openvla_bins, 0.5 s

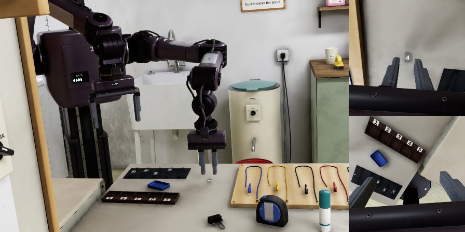R -161 12 1308, 8 97 24, -93 16 -34, 110. L 106 165 1422, 8 97 24, -98 3 21, 24. Camera 542, -8 -97 -24

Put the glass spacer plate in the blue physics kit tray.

128 128 128 128 128 128 255 127 131 129 128 128 128 56
